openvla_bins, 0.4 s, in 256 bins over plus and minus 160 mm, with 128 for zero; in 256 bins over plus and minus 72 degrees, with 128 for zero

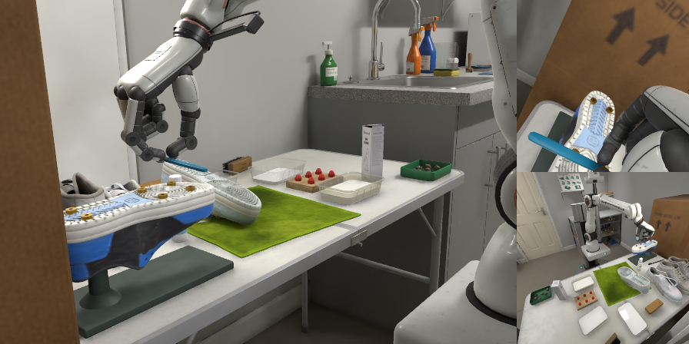R -148 -17 794, 4 97 25, -78 18 -60, 0, tips 24 51 155, 26 76 158, 10 63 90, -14 61 80, -31 59 72. Base. Camera 1072, -3 -97 -24

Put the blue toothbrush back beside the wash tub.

141 123 138 128 134 130 0 128 129 127 128 128 128 128 128 128 128 128 128 128 129 128 128 128 128
